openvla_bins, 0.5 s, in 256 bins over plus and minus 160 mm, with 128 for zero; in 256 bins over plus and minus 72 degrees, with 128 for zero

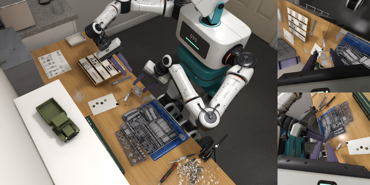R -58 -107 1221, 57 68 46, -82 45 36, 24. L 7 -33 1269, -53 42 73, 78 58 23, 54. Base. Camera 1127, 2 -61 -79

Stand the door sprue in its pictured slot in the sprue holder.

131 132 129 128 128 128 49 123 104 124 112 126 159 96 128 128 128
